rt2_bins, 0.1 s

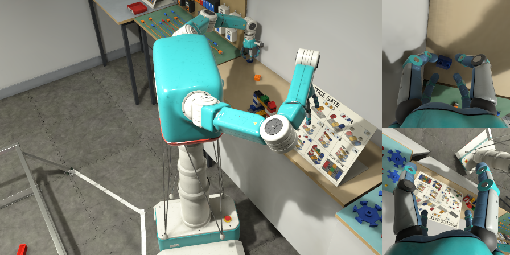R 382 -293 408, -1 0 -100, -15 99 0, 126, tips 0 -73 123, 72 0 123, 0 72 123, -72 0 123. L 447 647 45, 7 0 -100, -13 -99 0, 48, tips 0 31 123, 30 0 123, 0 -30 123, -30 0 123. Base. Camera -108 -1381 1375, 6 74 -67, 99 -13 -5

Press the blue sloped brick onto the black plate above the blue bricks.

0 128 128 128 128 128 128 0 128 128 128 128 128 128 128 128 128 128 128 128 130 131 124 128 128 128 158 128 128 128 128 128 128 128 128 128 128 128 128 128 128 128
